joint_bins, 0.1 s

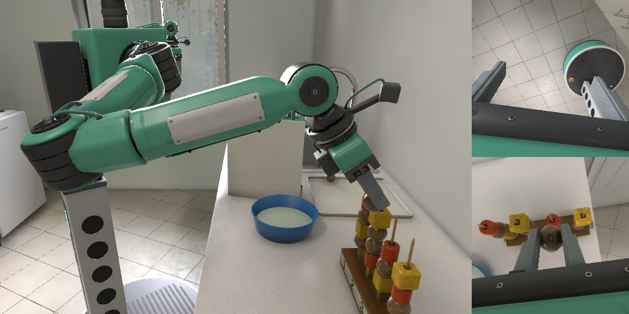R joints 107 135 -90 106 -102 70 4, 210 -814 1163, 47 -33 -82, -57 -82 0, 27. L joints 133 87 -118 111 98 -103 25, 442 514 1217, 0 0 -100, 0 -100 0, 110. Torso joints 760. Base. Camera -229 -1082 1409, 51 78 -36, 84 -55 -1

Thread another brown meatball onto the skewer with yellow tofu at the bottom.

128 125 127 126 128 127 128 61 128 128 128 128 128 128 128 255 128 128 128 128
